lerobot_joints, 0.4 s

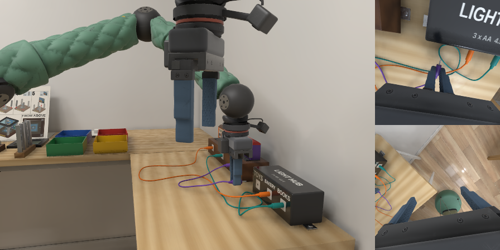R joints 102 24 -86 98 -79 97 -104, 739 47 258, 0 0 -100, 0 -100 0, 110. L joints -50 129 31 107 106 -60 68, 742 410 54, 2 2 -100, 47 -88 -1, 10. Torso joints 553. Base. Camera 847 -340 325, -30 94 -17, 95 31 0
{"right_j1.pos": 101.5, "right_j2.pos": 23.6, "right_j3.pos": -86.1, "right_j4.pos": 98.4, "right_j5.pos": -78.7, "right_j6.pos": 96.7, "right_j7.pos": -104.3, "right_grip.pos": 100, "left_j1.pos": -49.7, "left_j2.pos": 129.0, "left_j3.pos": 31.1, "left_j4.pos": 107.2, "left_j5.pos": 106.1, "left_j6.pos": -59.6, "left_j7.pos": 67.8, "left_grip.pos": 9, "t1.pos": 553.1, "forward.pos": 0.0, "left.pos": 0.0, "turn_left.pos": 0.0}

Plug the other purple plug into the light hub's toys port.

{"right_j1.pos": 101.5, "right_j2.pos": 23.7, "right_j3.pos": -86.0, "right_j4.pos": 98.5, "right_j5.pos": -78.7, "right_j6.pos": 96.7, "right_j7.pos": -104.2, "right_grip.pos": 100, "left_j1.pos": -51.8, "left_j2.pos": 129.9, "left_j3.pos": 31.5, "left_j4.pos": 103.8, "left_j5.pos": 106.8, "left_j6.pos": -58.7, "left_j7.pos": 67.1, "left_grip.pos": 0, "t1.pos": 553.3, "forward.pos": 0.0, "left.pos": 0.0, "turn_left.pos": 0.0}
